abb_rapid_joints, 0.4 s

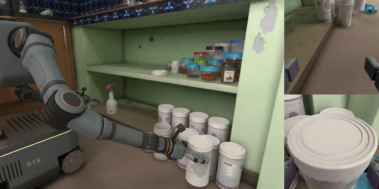R joints -19 52 70 -59 -19 127, 463 -687 173, 76 -55 -34, -59 -81 0, 92. L joints 8 13 73 88 -76 -98, 511 99 182, 26 -92 -29, -97 -26 -4, 106. Torso joints 87. Camera -163 -921 599, 72 63 -27, 66 -75 0
T_ROB_R: MoveAbsJ [-18.8,52.2,70.0,-59.0,-19.0,126.5], vmax, fine, tool0;
T_ROB_R: g_MoveTo 92.1;
T_ROB_L: MoveAbsJ [7.6,12.8,73.3,87.8,-76.1,-97.6], vmax, fine, tool0;
T_ROB_L: g_MoveTo 106.0;
Set_torso [86.8];

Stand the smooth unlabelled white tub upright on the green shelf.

T_ROB_R: MoveAbsJ [-20.6,53.5,73.1,-52.7,-22.2,122.0], vmax, fine, tool0;
T_ROB_R: g_MoveTo 82.9;
T_ROB_L: MoveAbsJ [7.6,12.8,73.4,87.7,-76.0,-97.6], vmax, fine, tool0;
